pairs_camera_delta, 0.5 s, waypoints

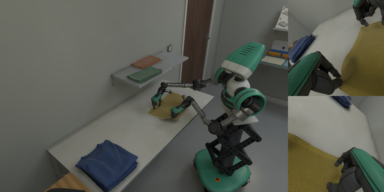R 123 106 1945, 3 84 54, -77 36 -53, 28, tips 15 17 125, 15 76 125, 6 44 74, -10 40 66, -21 39 60. L 258 189 1805, -14 86 50, 97 2 24, 0, tips 15 -35 125, 17 -50 125, 6 -45 63, -10 -43 56, -22 -42 51. Base. Camera 1170, -2 -85 -53

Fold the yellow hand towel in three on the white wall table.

R: position x=-28 y=+10 z=-7 rotation rx=-0.1 ry=-1.4 rz=-1.1 grip=-1 thumb thumb_x=+0 thumb_y=+0 thumb_z=+0 index index_x=+0 index_y=+0 index_z=+0 middle middle_x=+0 middle_y=+0 middle_z=+0 little little_x=-1 little_y=+0 little_z=+0 | L: position x=+0 y=+0 z=+0 grip=+1 thumb thumb_x=+2 thumb_y=-26 thumb_z=-11 index index_x=+5 index_y=+27 index_z=-14 middle middle_x=+0 middle_y=+0 middle_z=+0 ring ring_x=+0 ring_y=+0 ring_z=+0 little little_x=+0 little_y=+0 little_z=+0 | base forward=+0 left=+0 turn_left=+0.0
